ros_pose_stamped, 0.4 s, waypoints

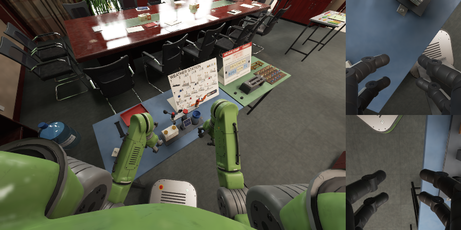R 378 -158 206, 1 0 -100, 77 64 1, 46, tips 18 -31 147, 18 31 146, -18 31 146, -18 -31 146. L 313 150 165, 0 0 -100, -35 -93 0, 38, tips 18 27 147, 18 -27 147, -18 -27 147, -18 27 147. Base. Camera 99 6 805, 56 6 -82, 10 -99 0
right_pose: {position: {x: 0.3780, y: -0.1578, z: 0.2056}, orientation: {x: 0.422, y: 0.906, z: 0.003, w: 0.006}}
right_gripper: {position: 0.0458}
right_thumb: {thumb_x: 0.0184, thumb_y: -0.0311, thumb_z: 0.1465}
right_index: {index_x: 0.0184, index_y: 0.0307, index_z: 0.1465}
right_middle: {middle_x: -0.0184, middle_y: 0.0307, middle_z: 0.1465}
right_ring: {ring_x: -0.0184, ring_y: -0.0307, ring_z: 0.1465}
left_pose: {position: {x: 0.3127, y: 0.1500, z: 0.1652}, orientation: {x: 0.984, y: -0.180, z: 0.001, w: 0.000}}
left_gripper: {position: 0.0381}
left_thumb: {thumb_x: 0.0184, thumb_y: 0.0271, thumb_z: 0.1469}
left_index: {index_x: 0.0184, index_y: -0.0270, index_z: 0.1465}
left_middle: {middle_x: -0.0184, middle_y: -0.0270, middle_z: 0.1465}
left_ring: {ring_x: -0.0184, ring_y: 0.0267, ring_z: 0.1465}
base: {forward: 0.0000, left: 0.0000, turn_left: 0.000}

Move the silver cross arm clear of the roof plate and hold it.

right_pose: {position: {x: 0.4597, y: -0.0733, z: 0.2948}, orientation: {x: 0.419, y: 0.899, z: 0.085, w: 0.095}}
right_gripper: {position: 0.0453}
right_thumb: {thumb_x: 0.0184, thumb_y: -0.0313, thumb_z: 0.1466}
right_index: {index_x: 0.0184, index_y: 0.0310, index_z: 0.1465}
right_middle: {middle_x: -0.0184, middle_y: 0.0310, middle_z: 0.1465}
right_ring: {ring_x: -0.0184, ring_y: -0.0310, ring_z: 0.1465}
left_pose: {position: {x: 0.3164, y: 0.1512, z: 0.1629}, orientation: {x: 0.984, y: -0.180, z: 0.001, w: 0.001}}
left_gripper: {position: 0.0383}
left_thumb: {thumb_x: 0.0184, thumb_y: 0.0271, thumb_z: 0.1470}
left_index: {index_x: 0.0184, index_y: -0.0274, index_z: 0.1466}
left_middle: {middle_x: -0.0184, middle_y: -0.0274, middle_z: 0.1466}
left_ring: {ring_x: -0.0184, ring_y: 0.0266, ring_z: 0.1466}
base: {forward: 0.0004, left: 0.0001, turn_left: 0.000}
